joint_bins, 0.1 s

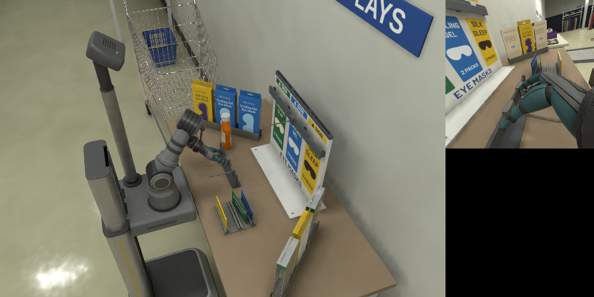R joints 1 32 60 137 96 -95 47, 372 125 99, 84 -2 -54, -2 -100 0, 51, tips 13 -5 104, 13 79 106, 5 36 62. Torso joints 577. Base. Camera 10 -1111 1344, 21 70 -68, 95 -30 -3

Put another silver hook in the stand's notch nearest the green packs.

138 124 134 124 136 135 109 90 128 128 128 128 125 126 128 128 128 128 128 128 128
